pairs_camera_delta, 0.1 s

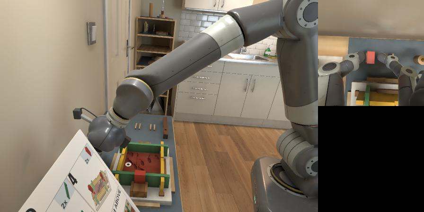R -219 170 573, -60 75 29, 0 -36 93, 28, tips 0 -27 176, 30 125 157, 0 25 178, -30 124 157. Base. Camera 488, 8 -91 -40

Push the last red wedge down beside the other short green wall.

position x=+0 y=+10 z=+4 grip=+1 thumb thumb_x=+0 thumb_y=+0 thumb_z=+0 index index_x=+0 index_y=+0 index_z=+0 middle middle_x=+0 middle_y=+0 middle_z=+0 ring ring_x=+0 ring_y=+0 ring_z=+0 | base forward=+0 left=+0 turn_left=+0.0
